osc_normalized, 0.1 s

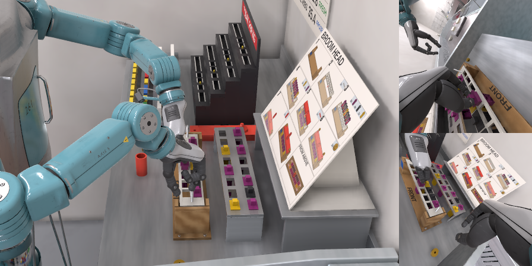R 489 -263 203, 0 0 -100, 90 43 0, 9, tips 15 30 124, 16 64 125, 6 44 74. L 495 -16 115, 31 -1 -95, -2 100 -2, 2, tips 16 -34 124, 17 -57 126, 7 -45 63. Base. Camera 460 -1185 899, 5 85 -52, 100 -5 2

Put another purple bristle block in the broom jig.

[0.000, 0.000, 0.000, 0.000, 0.000, 0.000, 0.81, 0.000, 0.000, 0.000, 0.000, 0.000, 0.000, 0.000, 0.000, 0.000, 0.000, 0.000, 0.000, 0.000, 0.000, 0.000, 0.99, 0.000, 0.000, 0.000, 0.000, 0.000, 0.000, 0.000, 0.000, 0.000, 0.000, 0.000, 0.000]
